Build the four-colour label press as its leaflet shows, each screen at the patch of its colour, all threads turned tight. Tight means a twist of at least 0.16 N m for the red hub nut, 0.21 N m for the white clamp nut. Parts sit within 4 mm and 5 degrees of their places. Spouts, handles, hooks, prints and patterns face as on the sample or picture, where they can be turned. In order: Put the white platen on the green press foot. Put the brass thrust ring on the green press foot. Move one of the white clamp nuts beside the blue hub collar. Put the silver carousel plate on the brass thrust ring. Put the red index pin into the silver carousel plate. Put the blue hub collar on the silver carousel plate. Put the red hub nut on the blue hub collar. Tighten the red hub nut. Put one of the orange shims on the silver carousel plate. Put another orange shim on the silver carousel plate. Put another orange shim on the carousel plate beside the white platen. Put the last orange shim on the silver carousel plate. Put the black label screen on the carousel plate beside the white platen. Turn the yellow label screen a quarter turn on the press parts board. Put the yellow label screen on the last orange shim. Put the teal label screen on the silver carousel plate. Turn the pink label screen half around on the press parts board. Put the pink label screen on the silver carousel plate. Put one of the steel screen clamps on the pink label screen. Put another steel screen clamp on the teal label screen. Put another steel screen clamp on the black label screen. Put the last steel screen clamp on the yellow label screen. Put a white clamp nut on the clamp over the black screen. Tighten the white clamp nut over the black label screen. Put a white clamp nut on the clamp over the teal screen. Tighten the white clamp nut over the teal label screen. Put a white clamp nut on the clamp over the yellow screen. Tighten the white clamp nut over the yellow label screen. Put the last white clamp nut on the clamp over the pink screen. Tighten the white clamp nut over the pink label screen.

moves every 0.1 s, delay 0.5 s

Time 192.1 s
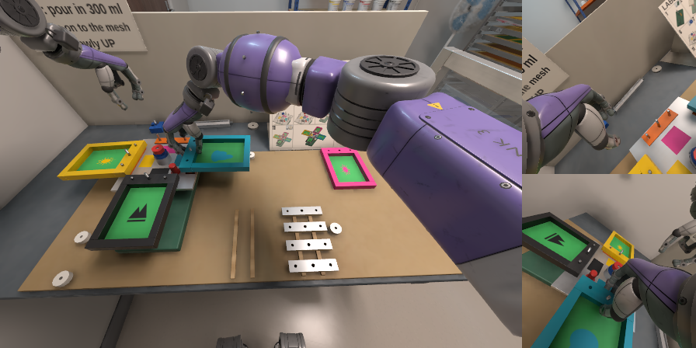C550 R449580341504600501400504500024t515528624i524567625m507567625r490543555e534527305 L407557368500600500478500402038t515480625i524426625m506426626r490459566e391511271 E497550

R500500500t503522493i498490497m499490496
Rt501507498i499497499m500496499
Rt500499500i500501500m500501500
Rt500499500m500501500
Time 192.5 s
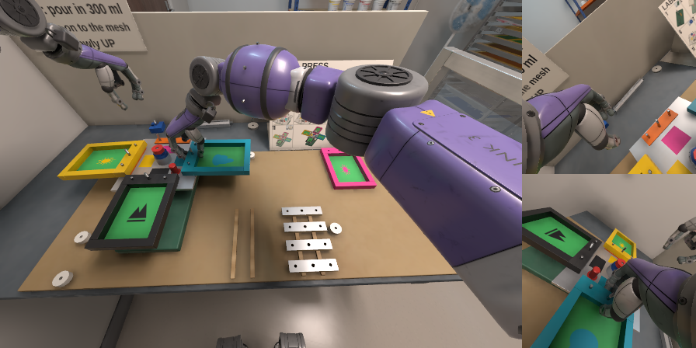C550 R449583341503600501400503500024t515528624i524567625m507567625r490543555e534529305 L407557368500600501478500402038t515480625i524426625m506426626r490459566e391511271 E497550

Rt500499500i500502500m500502500
Rt500499500i500502500m500502500
Rt500497500i500504500m500504500
Ri500503500m500503500
Rt500497500i500501500m500501500r500498503
Rm500499500r500499505
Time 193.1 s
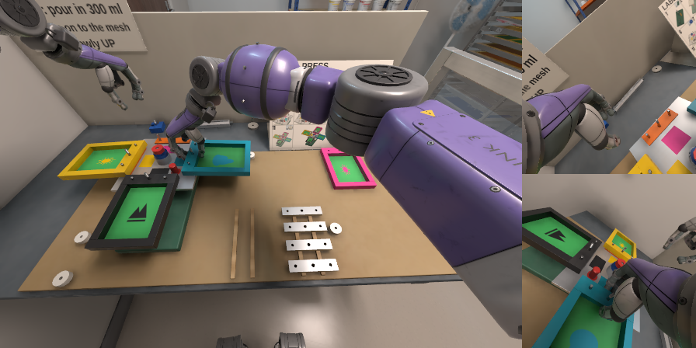C550 R449583341503600501400503500029t515525625i524568625m507569625r490543555e534529304 L407557368500600501478500402038t515480625i524426625m506426626r490459566e391511271 E497550

R500498500r500499505
R500488500r500499506e501490500
R502476500500501500500t500498500i500502500m499502500r500499505e505483500
R510468502500505500500r500499504e514479501
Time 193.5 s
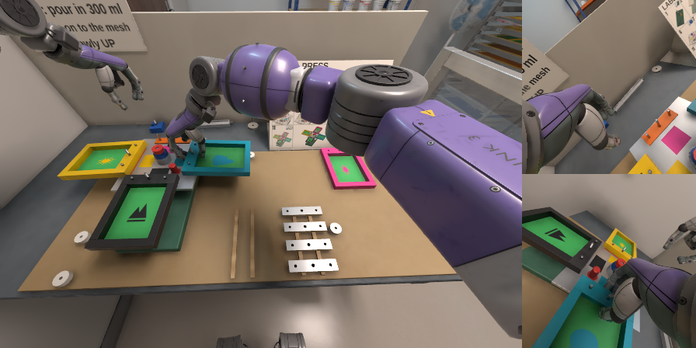C550 R449583342504600501400504500035t515523624i524572625m507573625r490543555e534529304 L407557368500600500478500402038t515480625i524426625m506426626r490459566e391511271 E497550

R521467505500510501500e527477502
R537476510500515501500e542480501
R550486513500517500500e550484499
R555495514499518500500r500500501e550488496
